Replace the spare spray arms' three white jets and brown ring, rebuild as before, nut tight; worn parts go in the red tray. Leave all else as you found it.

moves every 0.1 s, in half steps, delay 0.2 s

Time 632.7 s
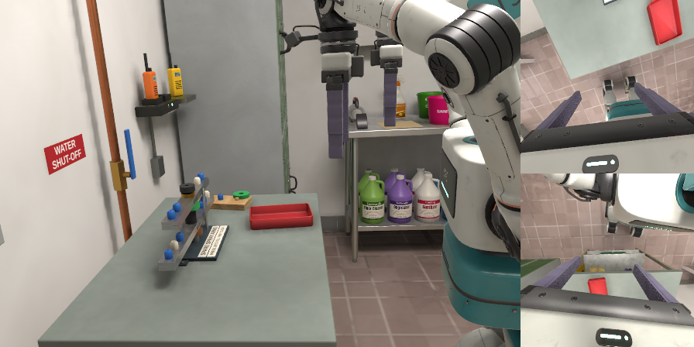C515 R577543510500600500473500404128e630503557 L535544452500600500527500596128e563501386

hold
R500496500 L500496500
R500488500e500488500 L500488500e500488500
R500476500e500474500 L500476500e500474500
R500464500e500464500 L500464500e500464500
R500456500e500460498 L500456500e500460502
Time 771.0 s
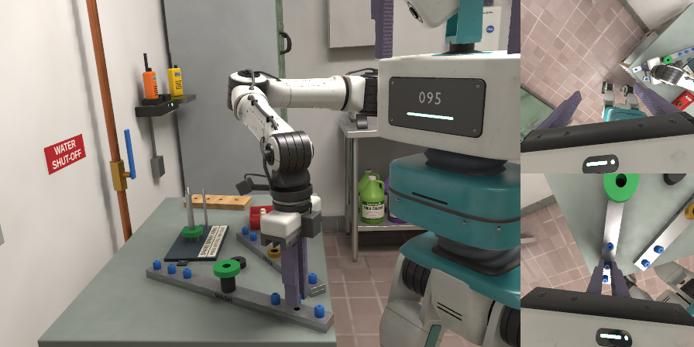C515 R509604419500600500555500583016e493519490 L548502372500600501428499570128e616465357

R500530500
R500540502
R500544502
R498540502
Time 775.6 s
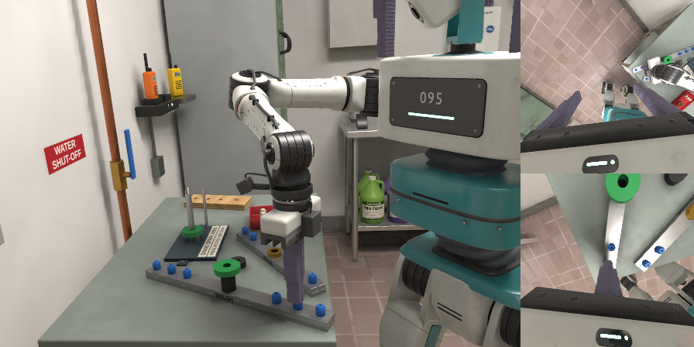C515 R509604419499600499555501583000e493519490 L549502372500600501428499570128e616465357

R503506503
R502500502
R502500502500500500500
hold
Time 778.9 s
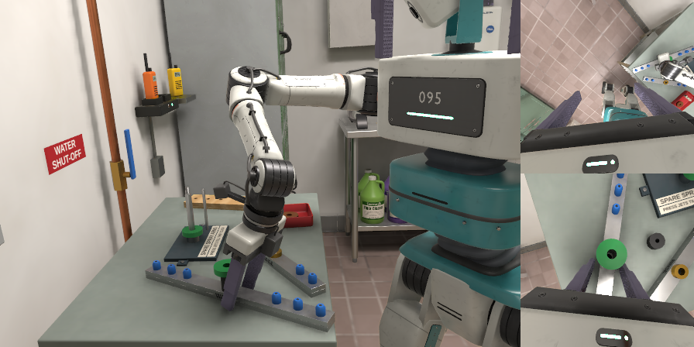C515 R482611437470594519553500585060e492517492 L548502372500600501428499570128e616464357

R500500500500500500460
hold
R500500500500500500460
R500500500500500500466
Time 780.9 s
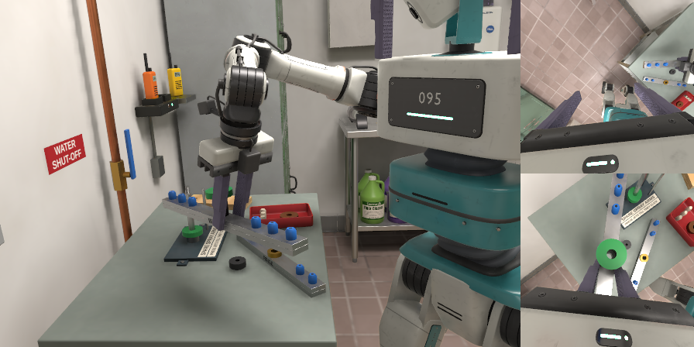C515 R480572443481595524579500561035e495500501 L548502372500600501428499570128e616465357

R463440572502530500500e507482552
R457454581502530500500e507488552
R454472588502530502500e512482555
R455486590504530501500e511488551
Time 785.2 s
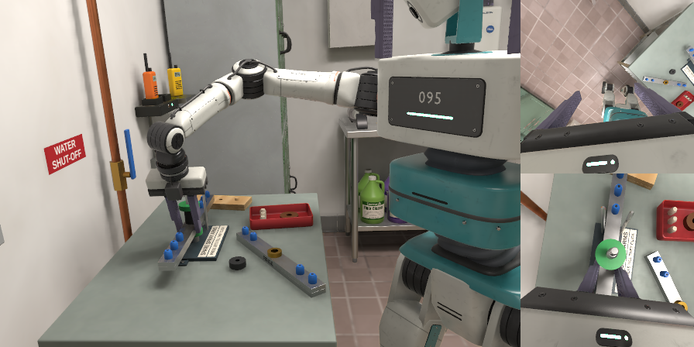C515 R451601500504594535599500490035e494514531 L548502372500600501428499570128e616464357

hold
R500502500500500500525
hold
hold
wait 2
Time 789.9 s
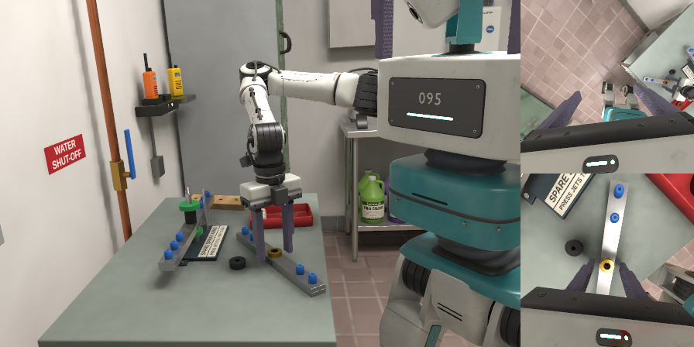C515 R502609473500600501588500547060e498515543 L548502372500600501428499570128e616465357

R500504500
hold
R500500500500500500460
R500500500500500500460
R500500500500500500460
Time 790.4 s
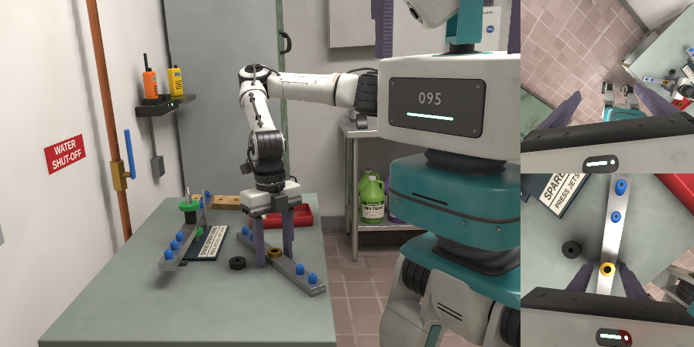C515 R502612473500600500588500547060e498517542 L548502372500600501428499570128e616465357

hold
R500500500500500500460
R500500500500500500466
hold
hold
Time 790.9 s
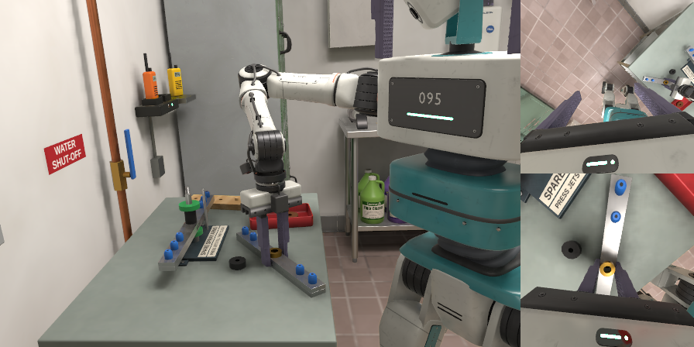C515 R502612473500600500588500547034e498517542 L548502372500600501428499570128e616465357

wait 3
R500486500
R500468500
R496448501498504500500
R489434505498510500500
R471422519500516500500e522476532
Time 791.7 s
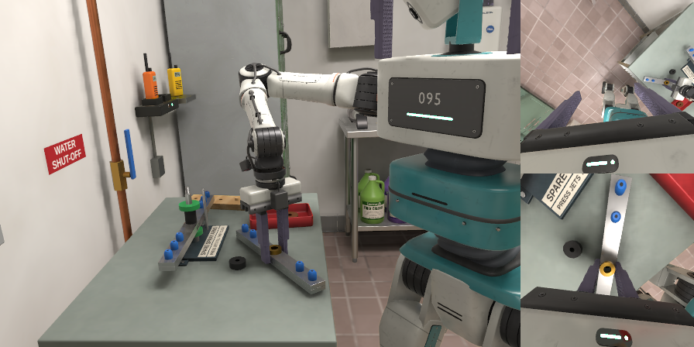C515 R502609473500600501588500547035e498516543 L548502372500600501428499570128e616465357

R455418528502522500500e524476536
R442422535500524500500e526484535
R435428541500522500500e526490533
R428434545500522500500
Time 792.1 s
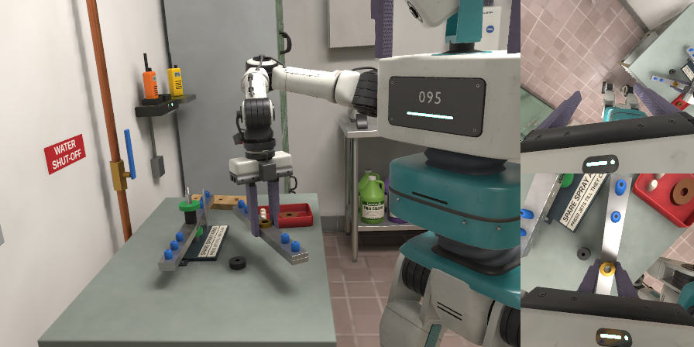C515 R496593476500600500593500536035e503512550 L548502372500600501428499570128e616464357

R424440546500524502500
R423444548502524502500
R421450550502524502500
R419456551500524502500
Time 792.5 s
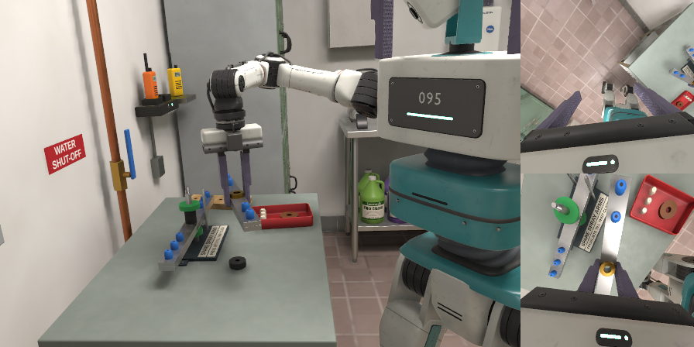C515 R481579486500600499598500519035e508511556 L548502372500600501428499570128e616465357

R417462551500522502500e499490496
R421474548500520502500e496488491
R430488542502518502500e493492487
R451506529502514502500e494498491
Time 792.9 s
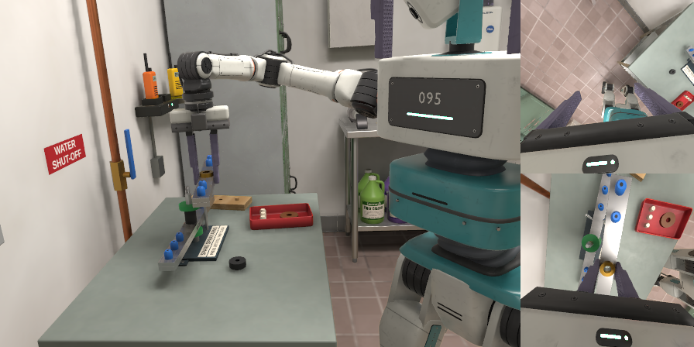C515 R463569497501600500600499502035e508510557 L548502372500600501428499570128e616465357

R475516516500510502500
R491512506
hold
R500498498
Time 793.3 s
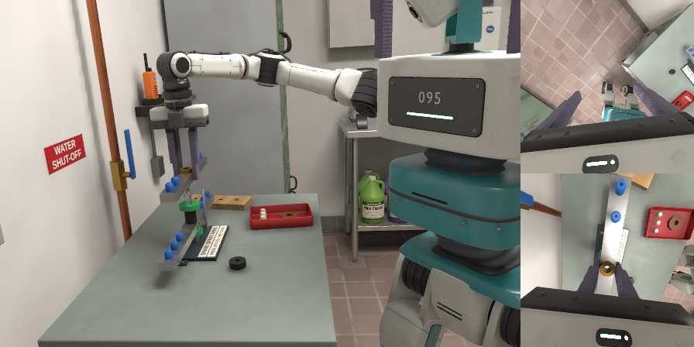C515 R452570504500600500600500490035e507509555 L548502372500600501428499570128e616464357

hold
hold
hold
R500508500
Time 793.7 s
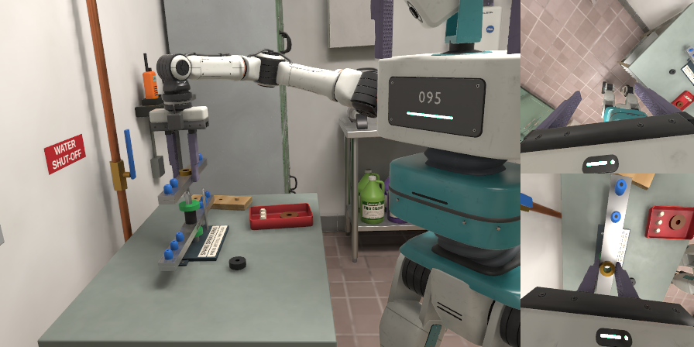C515 R452571504500600500599500490035e507509555 L548502372500600501428499570128e616464357

R500520498
R502528500
R502530500
R500532500
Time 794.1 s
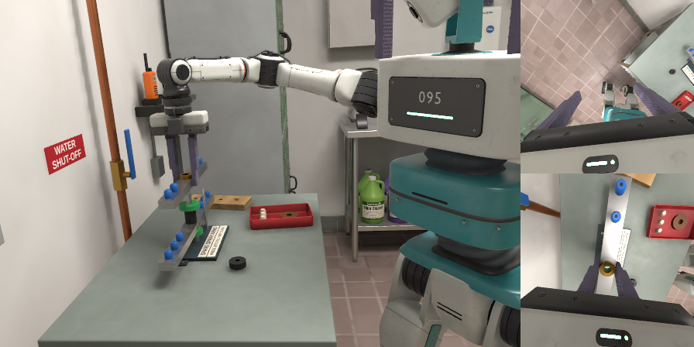C515 R451574504500600500599500490035e507510555 L548502372500600501428499570128e616464357

R500530500
R500528500
R502524500
R502514500
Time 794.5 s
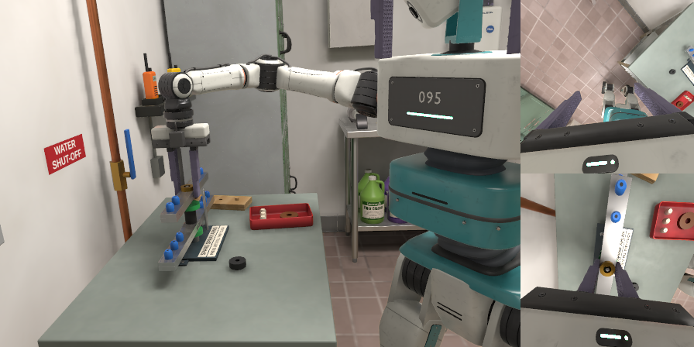C515 R451581504500600500600500490035e506513556 L548502372500600501428499570128e616464357

R500506500
hold
hold
hold
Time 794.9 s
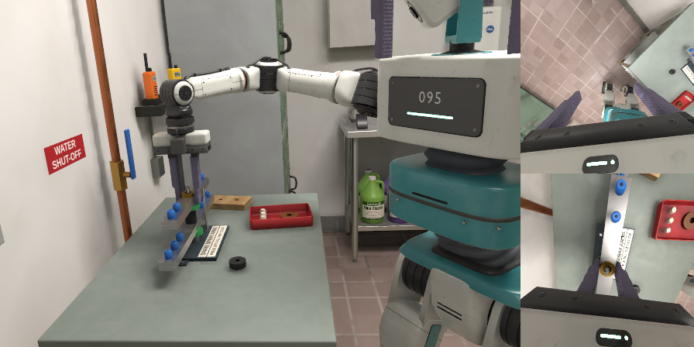C515 R452585504500600500599500490035e506514556 L548502372500600501428499570128e616464357

R500502500500500500525
hold
hold
hold
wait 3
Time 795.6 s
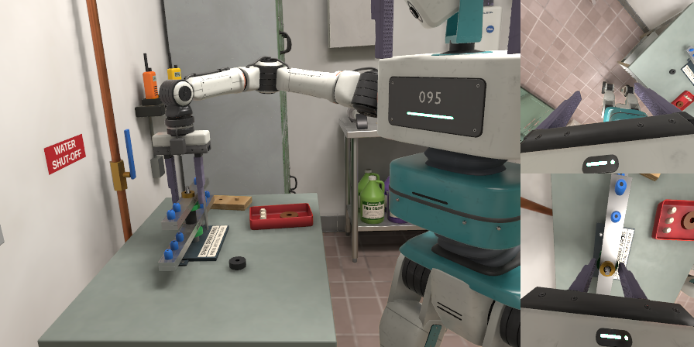C515 R451585504500600500599500490060e506514556 L548502372500600501428499570128e616464357

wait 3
R500482500
R500460500
R502440500500498500500e503476497
R505432495500492500500
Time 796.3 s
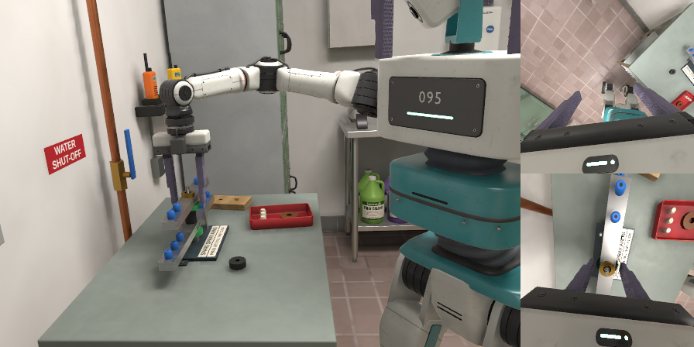C515 R451584504500600500599500490060e506514556 L548502372500600501428499570128e616464357

R521450473500478500500
R540482452502462500494
R553510435502452500500
R560532427500446500500
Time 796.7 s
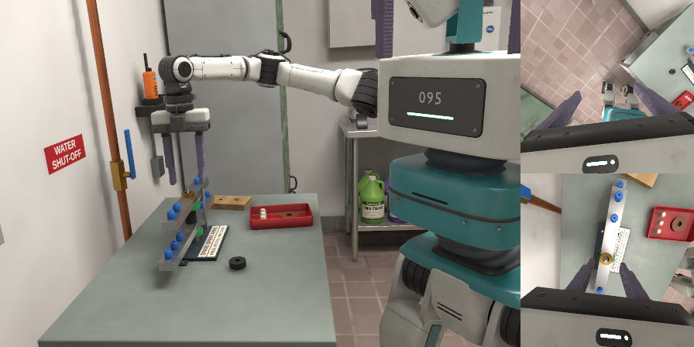C515 R454571502500600500600500498060e507509555 L548502372500600501428499570128e616465357

R561546427500444498500e485500479
R558552430500444498500e481500471
R555558432498444498500e481504469
R553564437498444498500
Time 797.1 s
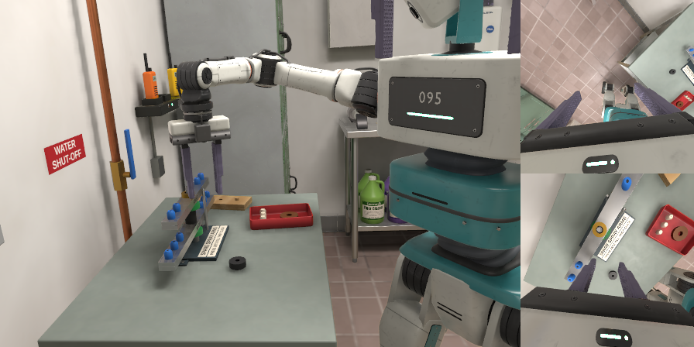C515 R466577487500600501593500537054e504509551 L548502372500600501428499570128e616464357

R547572444498444500500
R537574455498448500500
R523562472500460498500
R511544487500474498500
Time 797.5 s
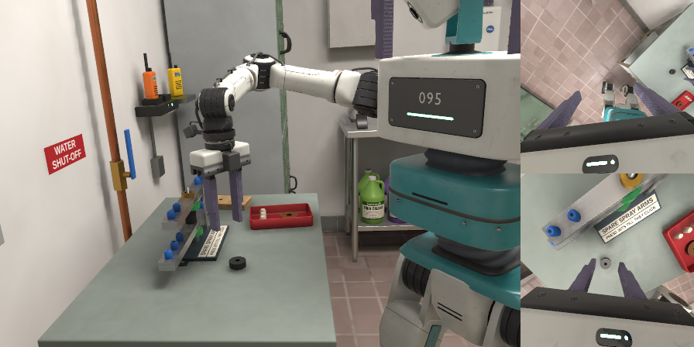C515 R478591473499600501568500573054e499511543 L548502372500600501428499570128e616465357

R503528497498488500500
R500518500
R498510500
R500504500
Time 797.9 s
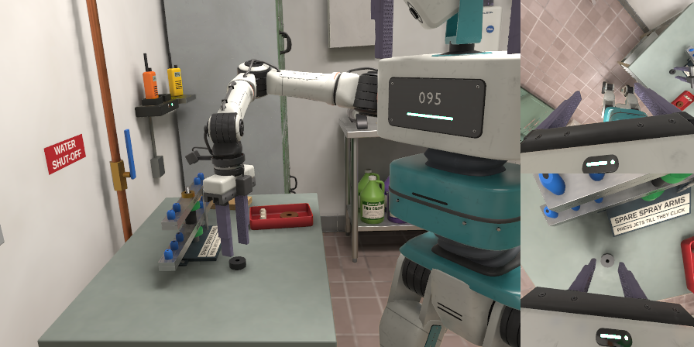C515 R481602469500600500551500586054e497515540 L548502372500600501428499570128e616465357

R500502500
hold
hold
hold
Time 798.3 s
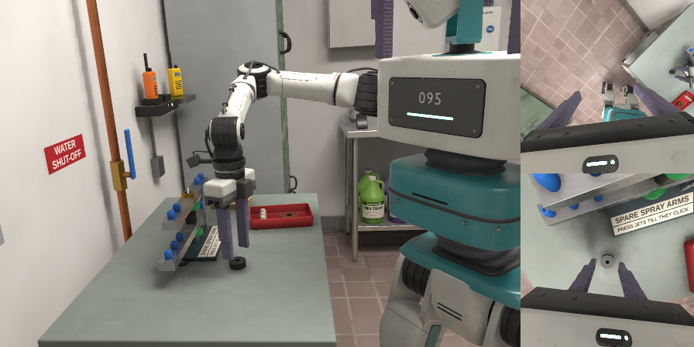C515 R481603469500600500551500586054e497516540 L548502372500600501428499570128e616465357

R500514500e499496494
R500530500e496504491
R500536500
R500534500
R500524500
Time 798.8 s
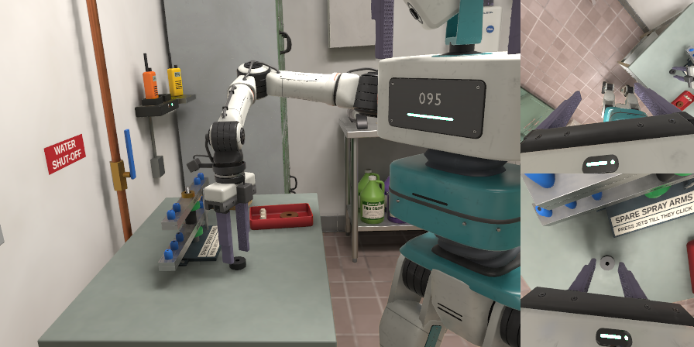C515 R481606469500600500551500586054e496516539 L548502372500600501428499570128e616465357

R500512500
hold
hold
R500500500500500500460
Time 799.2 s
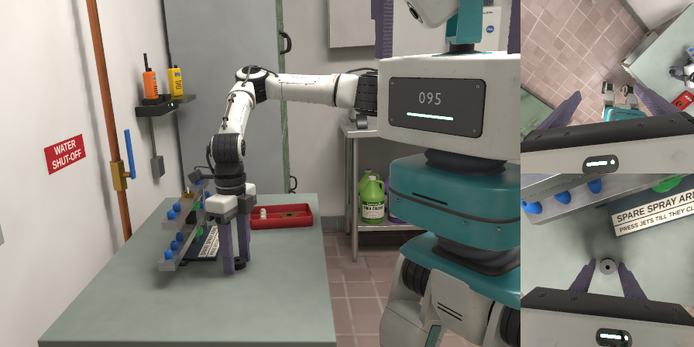C515 R481612469500600500551500586054e496518538 L548502372500600501428499570128e616465357

R500500500500500500460
R500500500500500500460
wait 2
R500500500500500500462
hold
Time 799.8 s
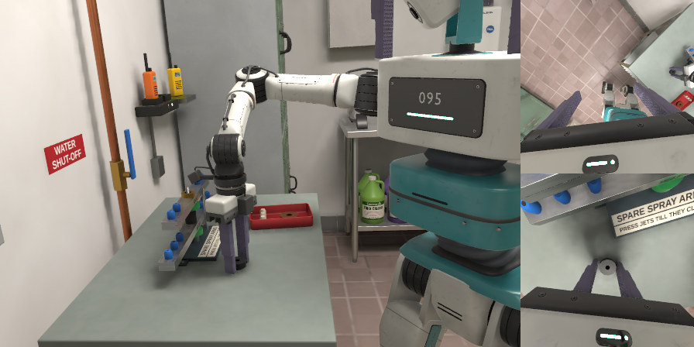C515 R481612469500600500551500586038e496518538 L548502372500600501428499570128e616465357

hold
R500484500500498500500
R500466502500494500500
R497448505500484500500
R492438508500474500500
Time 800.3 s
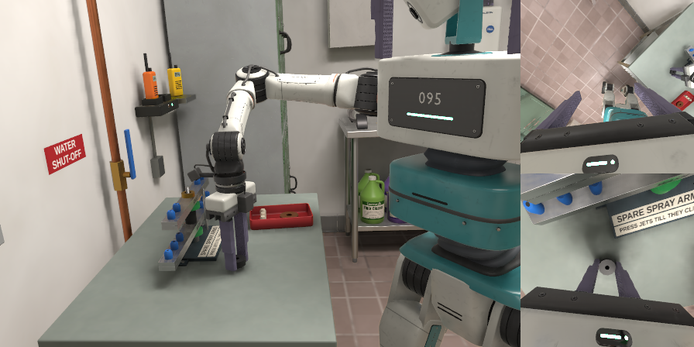C515 R481609469500600500550500587037e496518538 L548502372500600501428499570128e616465357

R485434516502466500500
R481434523502464500500e513478522
R476436530500464500500e515480523
R473440535500464500500e515486523
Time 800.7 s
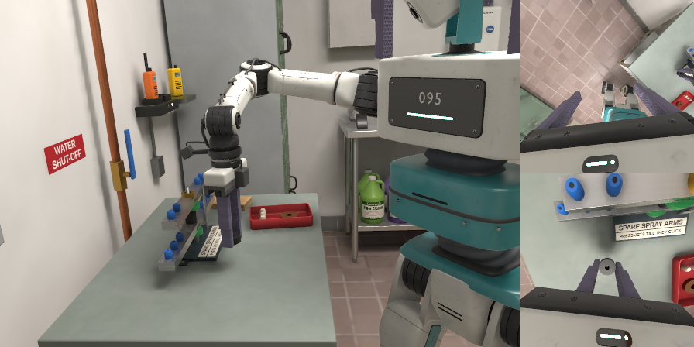C515 R479596472500600500530500595037e498514542 L548502372500600501428499570128e616465357

R469446538500464500500e515490523
R466450540502466500500
R463452543502466500500
R463454543500464500500
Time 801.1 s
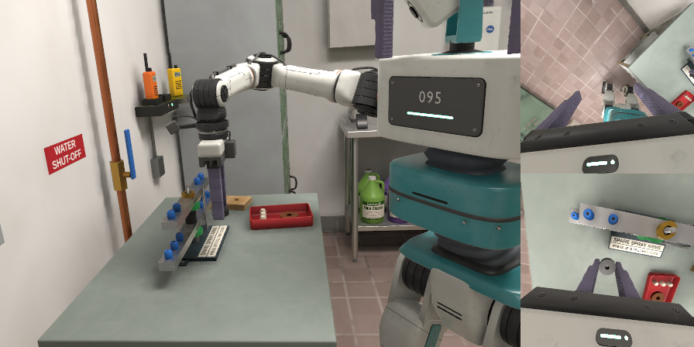C515 R472583480500600500503500600037e502511548 L548502372500600501428499570128e616464357

R461460548500464500500
R458462550500464500500
R456466551500464500500
R456472551502464502500
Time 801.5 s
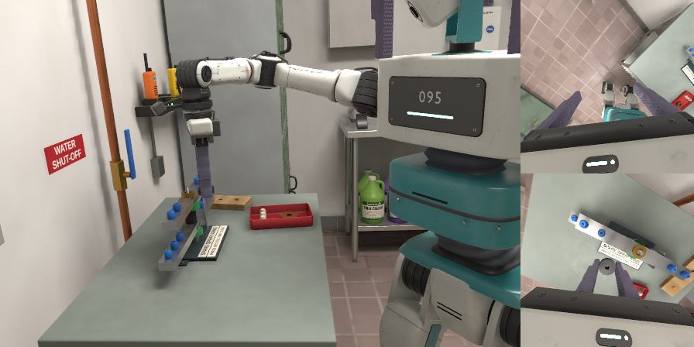C515 R464573490500600500476500597037e504510552 L548502372500600501428499570128e616464357

R458482550502466502500
R461492546500468502500e503498503
R472508533500476500500e503500503
R485514518500484500500e500504502
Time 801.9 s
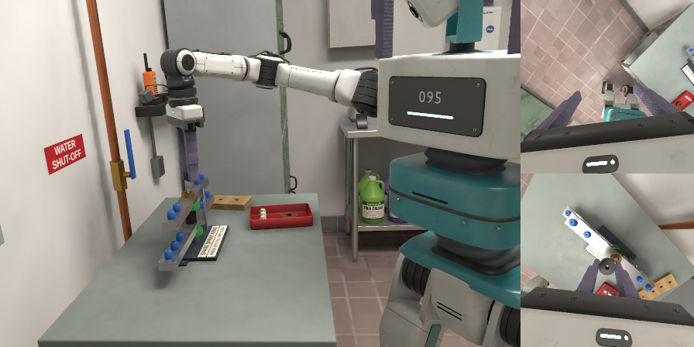C515 R454568501500600500452500588037e506511554 L548502372500600501428499570128e616464357

R495512507
R498504502500498502500
hold
hold
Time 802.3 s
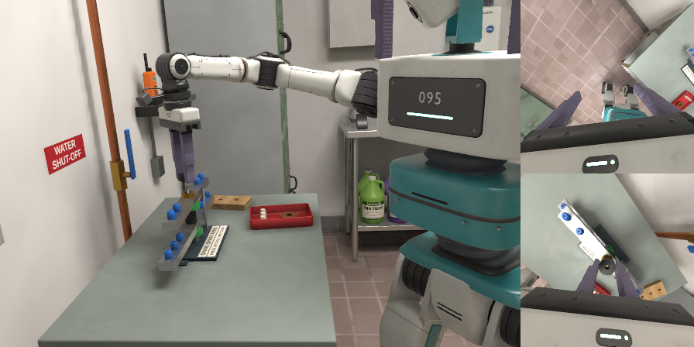C515 R451570504500600500443500582037e506511555 L548502372500600501428499570128e616464357

R500512498
R500522498
R502526500
R502524500
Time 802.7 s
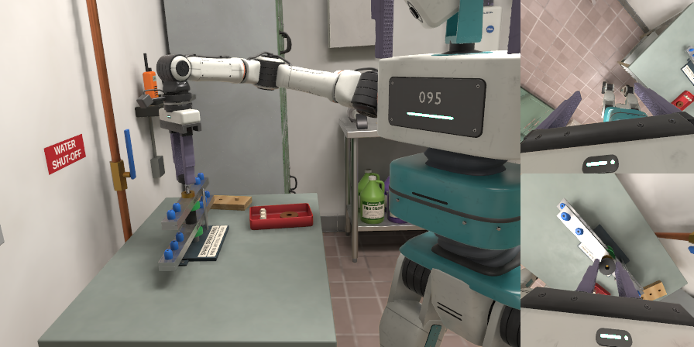C515 R451572504500600500443500582037e506512555 L548502372500600501428499570128e616464357

R500518500
R500510500
hold
hold
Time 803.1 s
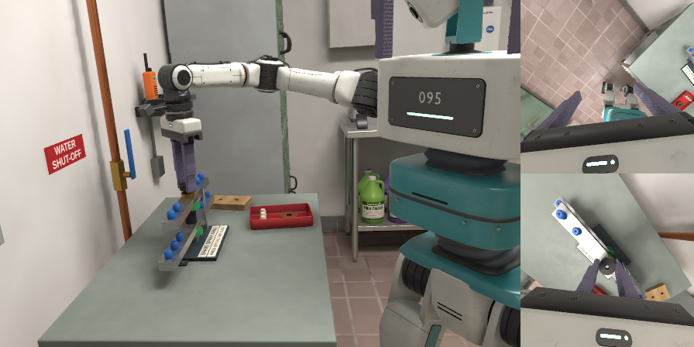C515 R451576504500600500443500582037e506513556 L548502372500600501428499570128e616464357

hold
R500502500500546500500
R500502500500592500500e500494498
R500502500500608500500
R500502500500610500500
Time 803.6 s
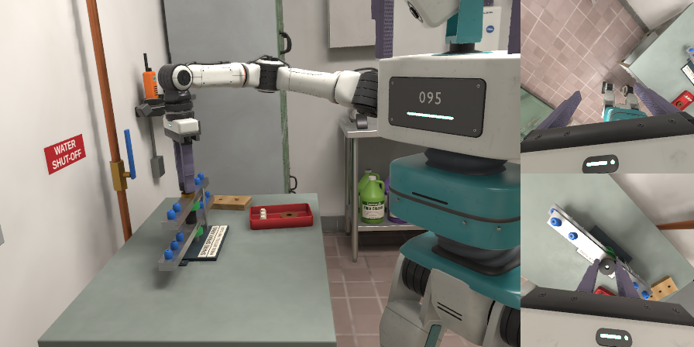C515 R451576504500600500464500593037e506513556 L548502372500600501428499570128e616464357

R500502500500610500500
R500502500500610500500e500494498
R500502498500610500500
R500502498500610500500
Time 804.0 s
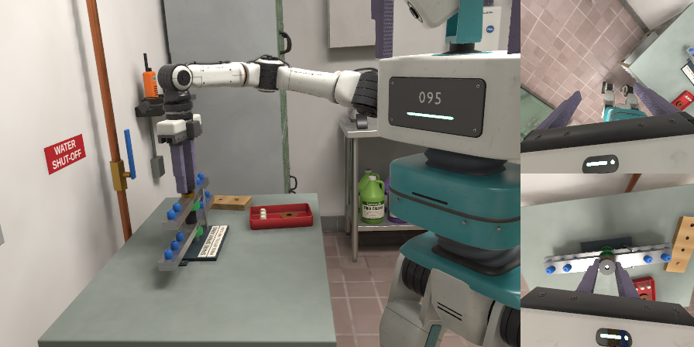C515 R451576504500600500545500589037e506513555 L548502372500600501428499570128e616464357

R500502498500610500500e500496498
R500502498500610500500
R500502498500608500500
R498502498500608500500e500496498
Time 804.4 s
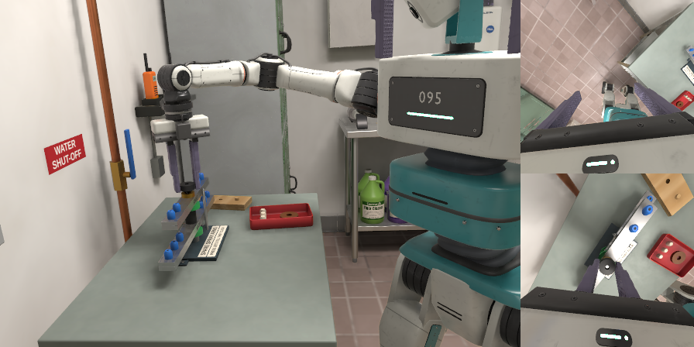C515 R451576504500600500596500526037e506512555 L548502372500600501428499570128e616464357

R498502498500610500500
R498502498500610500500
R498502498500610500500e502494500
R498502498500610502500
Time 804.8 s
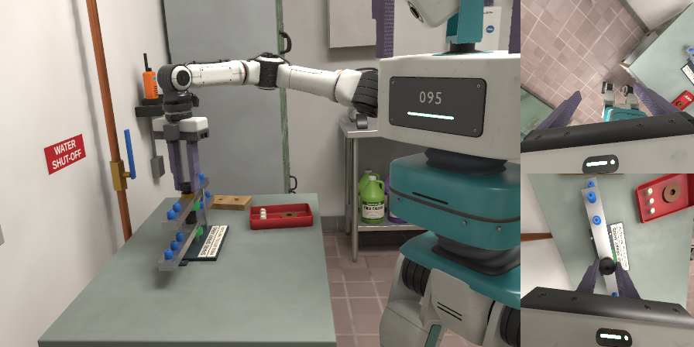C515 R452576504501600500584500446037e506511555 L548502372500600501428499570128e616464357

R498502498500608500500
R498502498500608500500e500494498
R498502498500610502500
R498502498500610502500
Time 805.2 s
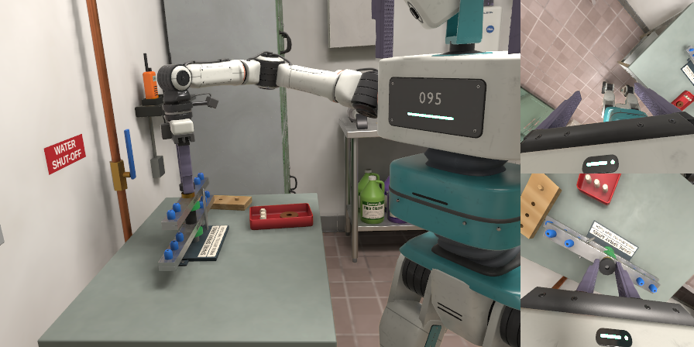C515 R452576504501600500517500401037e507511555 L548502372500600501428499570128e616465357

R498502498500610500500e500496498
R498502498500610500500
R498502500500610500500
R498502500500608500500e502492500
